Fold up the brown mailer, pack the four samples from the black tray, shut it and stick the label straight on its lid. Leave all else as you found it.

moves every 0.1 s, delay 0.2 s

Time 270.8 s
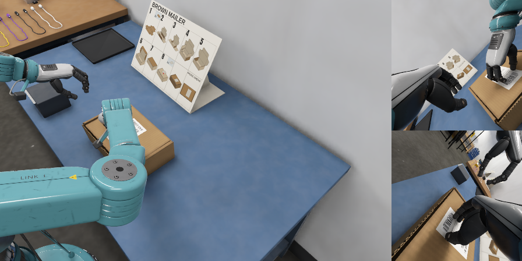C547 R435672407515598514435499576043t515518624i521576625m504576625e464608316 L405651431529594518420534450024t515473625i522434625m505434625e310618451

R522467465502517505500t500486500i500512500m500513500
R526476458502520506500m500508500
R528481455503522507500
R528483455503522508500
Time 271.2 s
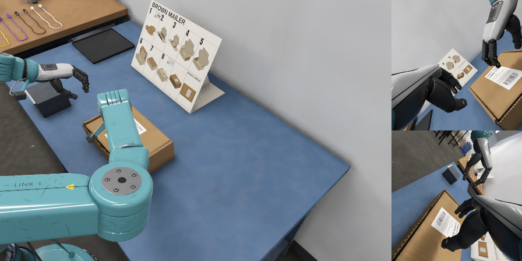C547 R442659396512598514450494586075t515502624i522593625m504592625e469601298 L405651431529594518420534450024t515473625i522434625m505434625e310618451

R528484455502522508500
R528484455502522507500
R527484458502521507500
R524486461502518506500
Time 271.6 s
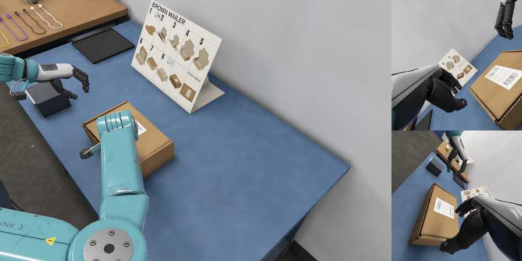C547 R455651375506599516485485598079t515499624i522594625m504594625e466597273 L405651431529594518420534450024t515473625i522434625m505434625e310618450

R519489469501515505500
R514491478501511504500
R508495488500506502500
hold
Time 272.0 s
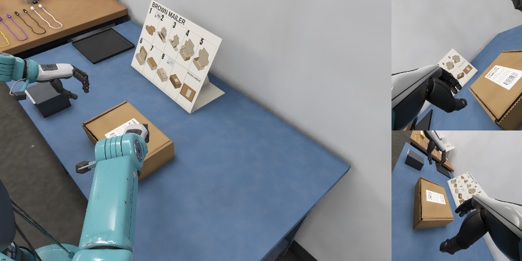C547 R463646362502599517507483598079t515499624i522594625m504594625e460593258 L405651431529594518420534450024t515473625i522434625m505434625e310618450

hold
hold
R494504509500495498500t500507500i499494500m500494500 L496505494501504498500
R487509519499490497500t500512500i499489500m500489500e510505519 L492511487502508495500
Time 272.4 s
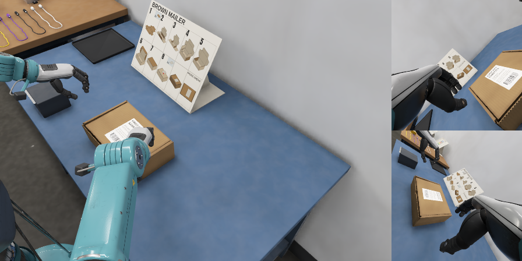C547 R464645360502599517511483598079t515499624i522594625m504594625e460593257 L405651431529594518420534450024t515473625i522434625m505434625e310618451

R479513528498485495500t500513500i500488500m500488500e514508532 L489515482502510494500
R476515533498482494500t500512500i500489500m500488500e515509539 L487517479502512493500
R474517535497480494500t500511500i500489500m500489500 L486519477502513492500
R474516536497480493500t500506500i500496500m500498500 L485520475502514491500
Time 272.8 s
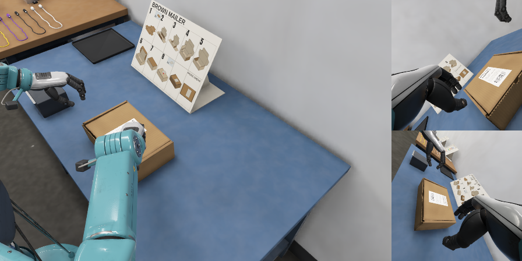C547 R455651373505599515486486598048t515515624i521579626m504579625e465596269 L401657422540590516417543465024t515473625i522434625m505434625e301621448

R473516536498480493500t500499500i500499500m500499500 L485521475503515491500
R473516535498481494500t500502500i500498500m500497500 L486522476503514492500
R473516535498481494500t500507499i500493499m500496499 L493525478502511494500e489509491
R474517535498481494500t501519496i500486497m500493498 L500527481501508496500e500514491
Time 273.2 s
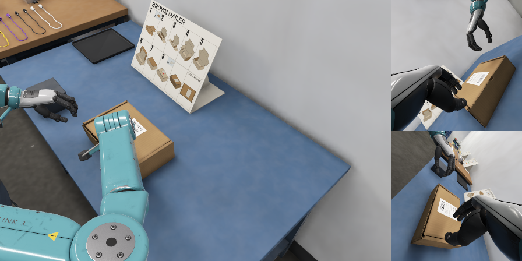C547 R445657386510599514461491592042t515518624i521575626m504575625e469600289 L396665413552585511417553482024t515473625i522434625m505434625e290624444

R475519534498482494500t500501500i500499500m500499500 L506528485501505497500e507518490
R476522531498485495500i500505501 L509527489
R480526524499491497500t499491502 L511524493500501499500
R485530517 L511521496
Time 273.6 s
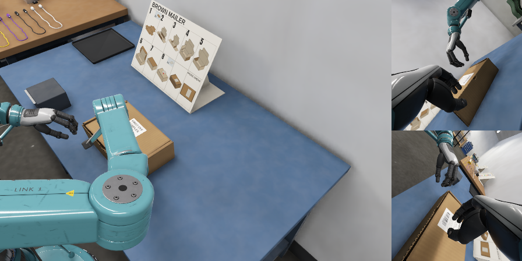C547 R434666401515598513437499578033t515524624i521571625m504572625e467604309 L398677406557582508419557489024t515473625i522434625m505434625e292631440

R491527510 L510517500
R495522505e494509508 L509513502
R498512502 L508507505
L508502507
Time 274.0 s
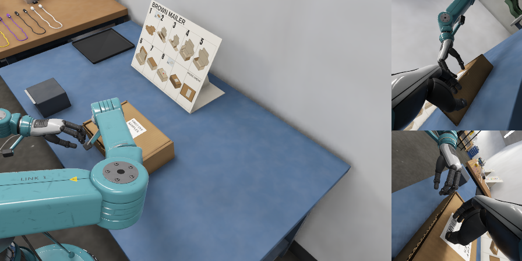C547 R430676405515598514436499577036t515521624i521572625m504572625e463610316 L402684406557582507419558490024t515473625i522434625m505434625e296636437

L507501508
Rt501501500 L507500507
Ri501503501 L506501507m499497500
L506501506
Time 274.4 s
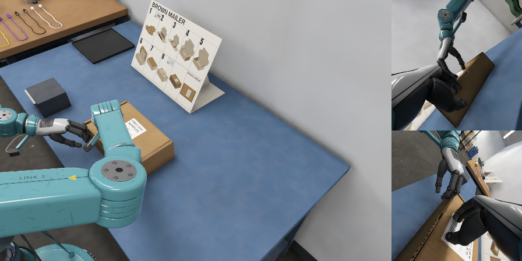C547 R430676405515598514436499577036t514520624i521571625m504572625e463610316 L404684408557582507419558490023t515473625i522434625m505436625e297636437

Ri501504501 Lm499495501
Lm499494502
Lm499493503
Ri501504501 Lm499493503
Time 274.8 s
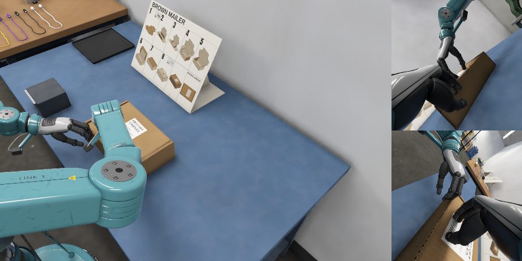C547 R430676406515598515437498577036t514521624i521572625m504572625e463610316 L405684409558581507419558490022t515473625i522434625m504437624e298636437

Rt502501500 Lm499492503
hold
Lm499492502
R500504499 L501501502
R500502499i502504501 L498501499m499491502
R500498498t501500500 L493499496
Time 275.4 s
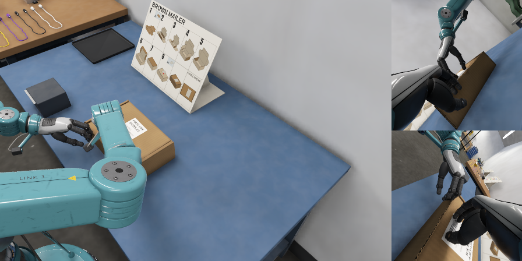C547 R430676406515598515437498577035t515521624i521572625m504572625e463610316 L405684409558581507419558490023t515473625i522434625m504435625e298636437

R500492498 L487494493
R501482499t499499500i500501500 L482487493m500502499e488490506
R502473498i499498499 L480479497m501506499
R502475498i499497499 L484480500
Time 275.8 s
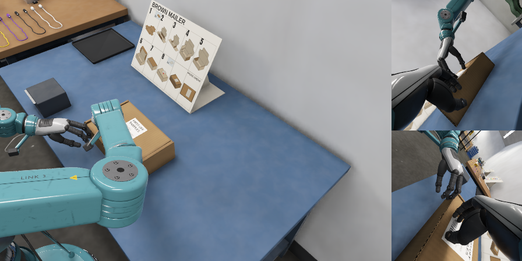C547 R430674405515598514437499577037t516521624i523576626m504572625e464608316 L401683407557582507419558490027t515473625i522434625m503427627e294634438

R501487499 L492489500m501503499
hold
hold
R507495489501506502500t500497500i500503500m500504500 L498493508500500502500t500503500i499497500m500497500
